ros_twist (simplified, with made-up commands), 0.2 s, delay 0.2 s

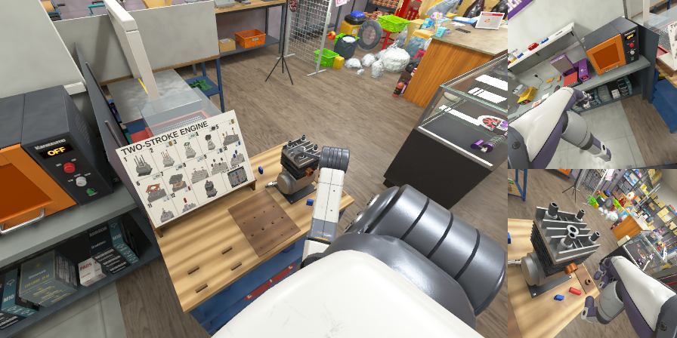R 324 -611 195, 1 -4 -100, 36 -93 4, 21, tips 16 22 107, 17 72 108, 6 43 74, -10 41 65, -21 39 59. L 395 466 515, 0 -17 -98, -100 -1 0, 96, tips 15 12 123, 21 -106 124, 4 -106 125, -13 -107 122, -28 -104 102. Base. Head -44 47. Camera 107 -55 815, 49 -48 -73, -70 -72 0

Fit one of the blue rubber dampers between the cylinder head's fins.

right_twist: {linear: {x: -0.029, y: 0.032, z: -0.078}, angular: {x: -0.08, y: 0.02, z: 1.08}}
right_gripper: {position: 0.021}
right_thumb: {thumb_x: 0.000, thumb_y: 0.000, thumb_z: 0.000}
right_index: {index_x: 0.000, index_y: 0.000, index_z: 0.000}
right_middle: {middle_x: 0.000, middle_y: 0.000, middle_z: 0.000}
right_ring: {ring_x: 0.000, ring_y: 0.000, ring_z: 0.000}
right_little: {little_x: 0.000, little_y: 0.000, little_z: 0.000}
left_twist: {linear: {x: 0.000, y: 0.000, z: 0.000}, angular: {x: 0.00, y: 0.00, z: 0.00}}
left_gripper: {position: 0.096}
left_thumb: {thumb_x: 0.000, thumb_y: 0.000, thumb_z: 0.000}
left_index: {index_x: 0.000, index_y: 0.000, index_z: 0.000}
left_middle: {middle_x: 0.000, middle_y: 0.000, middle_z: 0.000}
left_ring: {ring_x: 0.000, ring_y: 0.000, ring_z: 0.000}
left_little: {little_x: 0.000, little_y: 0.000, little_z: 0.000}
cmd_vel: {linear: {x: 0.000, y: 0.000}, angular: {z: 0.00}}
head: {pan: 0.00, tilt: 0.00}
